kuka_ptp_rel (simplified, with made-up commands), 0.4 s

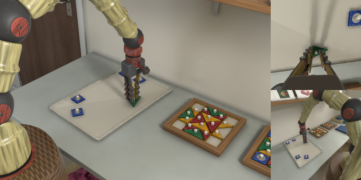R joints -14 28 31 83 0 38 -80, 624 153 36, 0 0 -100, 100 8 0, 23. Torso joints 166. Base. Camera -62 -757 832, 51 66 -56, 80 -61 1

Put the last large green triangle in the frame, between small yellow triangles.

PTP_REL {A1 -0.04, A2 0.12, A3 -0.01, A4 -0.08, A5 -0.04, A6 0.02, A7 0.08}
GRIP(8.3)
